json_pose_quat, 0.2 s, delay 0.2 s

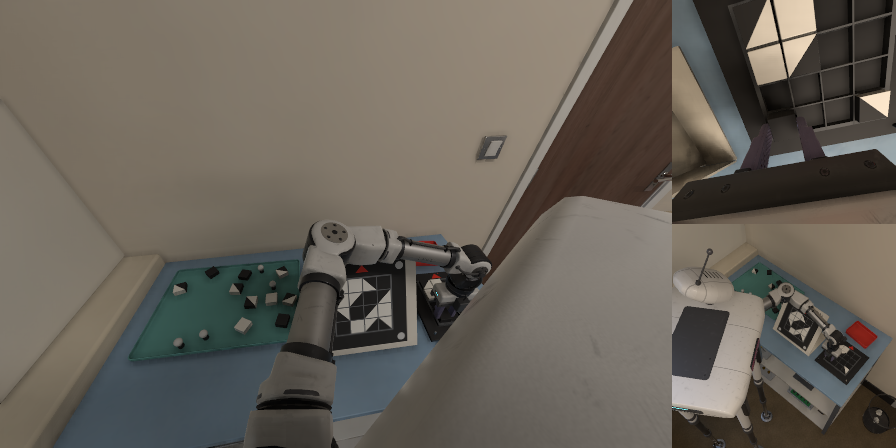R 313 -554 42, 0 0 -100, -56 -83 0, 35. Base. Head -40 37. Camera 236 -56 665, 61 -52 -60, -65 -76 0
{"arm": {"position": [0.313, -0.554, 0.042], "rotation": [0.001, -0.957, 0.290, -0.002], "gripper": 0.035}, "base": [0.000, 0.000, 0.000], "head": [-0.706, 0.645]}

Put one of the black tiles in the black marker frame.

{"arm": {"position": [0.313, -0.554, 0.036], "rotation": [0.001, -0.957, 0.291, -0.002], "gripper": 0.025}}
